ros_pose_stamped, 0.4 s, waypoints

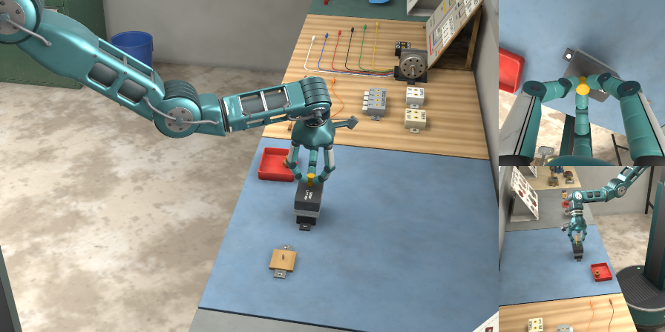R 632 95 98, 0 0 -100, -33 -94 0, 12, tips 0 -13 152, 13 8 152, -13 7 151. Camera 335 -1121 921, 11 83 -54, 99 -13 0
pose: {position: {x: 0.6316, y: 0.0948, z: 0.0984}, orientation: {x: -0.986, y: 0.167, z: 0.000, w: 0.002}}
gripper: {position: 0.0123}
thumb: {thumb_x: 0.0000, thumb_y: -0.0133, thumb_z: 0.1515}
index: {index_x: 0.0134, index_y: 0.0077, index_z: 0.1516}
middle: {middle_x: -0.0126, middle_y: 0.0073, middle_z: 0.1514}

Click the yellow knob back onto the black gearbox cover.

pose: {position: {x: 0.6326, y: 0.0946, z: 0.1003}, orientation: {x: -0.986, y: 0.167, z: 0.000, w: 0.002}}
gripper: {position: 0.0173}
thumb: {thumb_x: 0.0000, thumb_y: -0.0163, thumb_z: 0.1519}
index: {index_x: 0.0157, index_y: 0.0095, index_z: 0.1514}
middle: {middle_x: -0.0154, middle_y: 0.0083, middle_z: 0.1514}
